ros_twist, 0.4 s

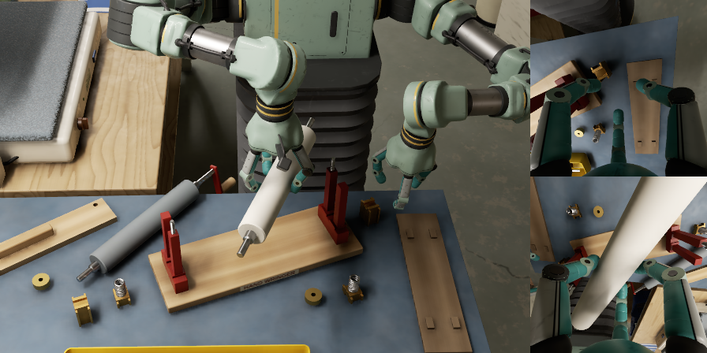R 536 -96 246, 0 0 -100, -40 -92 0, 47, tips 0 -38 147, 22 18 145, -21 19 145. L 431 155 119, -16 -6 -98, -36 93 0, 58, tips 0 37 147, 31 -19 146, -32 -18 146. Base. Camera 1488 -156 1148, -73 3 -68, 4 100 1

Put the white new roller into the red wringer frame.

right_twist: {linear: {x: 0.000, y: 0.001, z: 0.000}, angular: {x: 0.00, y: 0.00, z: 0.00}}
right_gripper: {position: 0.033}
right_thumb: {thumb_x: 0.000, thumb_y: 0.000, thumb_z: 0.000}
right_index: {index_x: 0.000, index_y: 0.000, index_z: 0.000}
right_middle: {middle_x: 0.000, middle_y: 0.000, middle_z: 0.000}
left_twist: {linear: {x: 0.000, y: 0.001, z: 0.000}, angular: {x: 0.01, y: 0.00, z: 0.00}}
left_gripper: {position: 0.058}
left_thumb: {thumb_x: 0.000, thumb_y: 0.000, thumb_z: 0.000}
left_index: {index_x: 0.000, index_y: 0.000, index_z: 0.000}
left_middle: {middle_x: 0.000, middle_y: 0.000, middle_z: 0.000}
cmd_vel: {linear: {x: 0.000, y: 0.000}, angular: {z: -0.056}}
